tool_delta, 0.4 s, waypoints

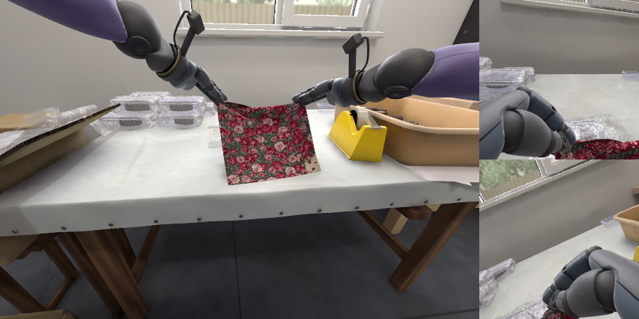R 153 77 468, -80 46 38, 43 1 90, 0, tips 18 40 105, 26 41 107, 7 41 107. L -50 68 450, 67 72 17, 23 1 -97, 0, tips 17 -38 106, 26 -41 107, 7 -41 107. Head -6 27. Camera 988, 0 47 89, 100 0 0

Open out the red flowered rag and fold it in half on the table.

R557491481500500500500t504532481i500477484m500486492 L534496448500500500500t505464480i500523484m500514492
